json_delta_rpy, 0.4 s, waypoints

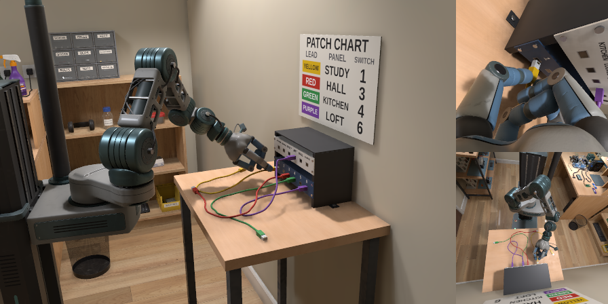R 596 92 909, 76 -23 -61, -8 -96 27, 7, tips 0 -12 155, -15 0 129, 0 15 159, 23 0 97. Base. Camera 233 -1149 1372, 18 94 -30, 98 -20 -4

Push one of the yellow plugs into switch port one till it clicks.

{"arm": {"position": {"x": 2.8, "y": 0.6, "z": -0.2}, "rotation": {"roll": 0.6, "pitch": 0.3, "yaw": 0.4}, "grip": 0.00, "thumb": {"thumb_x": 0.0, "thumb_y": 9.6, "thumb_z": -5.5}, "index": {"index_x": -2.9, "index_y": 0.0, "index_z": -2.6}, "middle": {"middle_x": 0.0, "middle_y": -18.1, "middle_z": -9.7}, "ring": {"ring_x": 0.8, "ring_y": 0.0, "ring_z": 1.6}}, "base": {"forward": 0.1, "left": 0.0, "turn_left": 0.0}}
